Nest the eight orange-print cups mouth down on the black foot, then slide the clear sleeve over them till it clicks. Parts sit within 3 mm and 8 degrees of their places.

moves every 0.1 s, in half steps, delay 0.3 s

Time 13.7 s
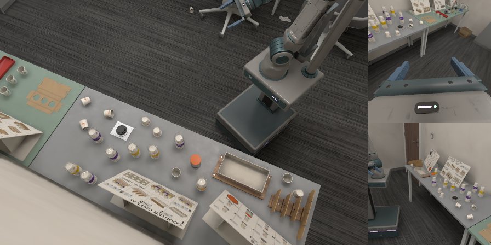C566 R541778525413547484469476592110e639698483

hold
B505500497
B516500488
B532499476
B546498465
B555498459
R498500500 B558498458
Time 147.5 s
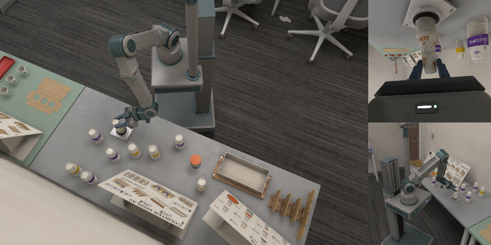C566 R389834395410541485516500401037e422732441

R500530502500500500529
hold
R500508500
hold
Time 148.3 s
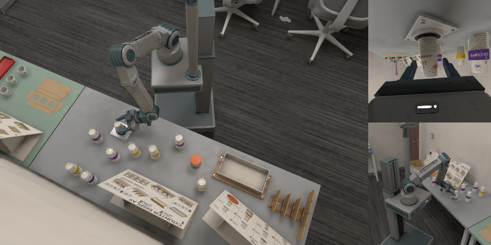C566 R389843395410541485516500401067e420741435

R554456503500498500500
R564444500500496500505
R569430480500486498500
R569420460500474498505
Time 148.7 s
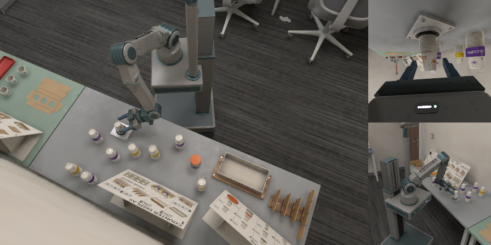C566 R396838395410541485517500401067e423736436

R573416445500468500500e536442539
R582422440500466500500
R592438437502464498500
R602456438504464497500
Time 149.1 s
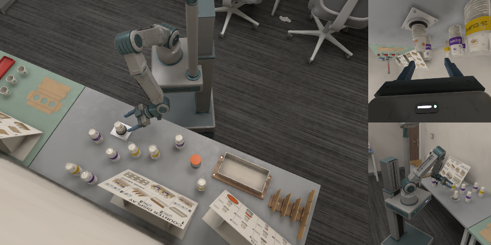C566 R409824390413542473529500404077e430727441

R612476441507464493500
R618492444507466491500
R622500447505466493500
R622502447505466495500e523516475
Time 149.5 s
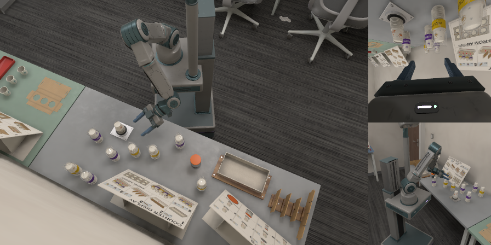C566 R429813377424544453553501415077e438719447

R623504447505464495500
R621508451505464495500
R624514455505464493500
R624522461507464493500
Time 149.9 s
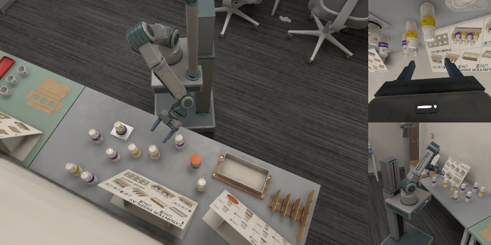C566 R457813364442551437574502433077e445721442

R617528468509466493500
R606532477509468495500e520534466
R589530485509474495500e514532471
R570526489507480495500
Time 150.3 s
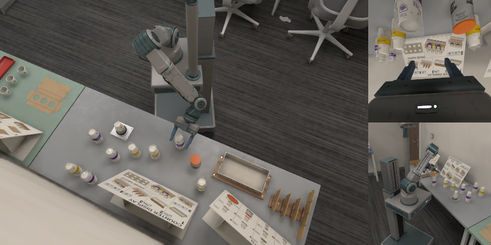C566 R480816356459556428587501451077e450725437

R549518492504486497500
R531512498502490498500
R514504500500494498500
hold
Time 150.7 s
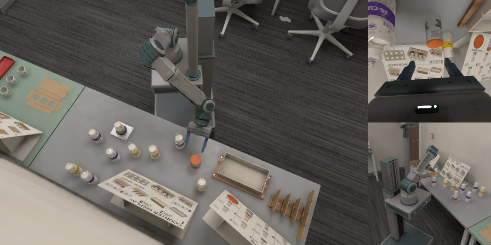C566 R498822352473561425594501467077e454731431

R500500500
hold
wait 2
R499514494
R496532485
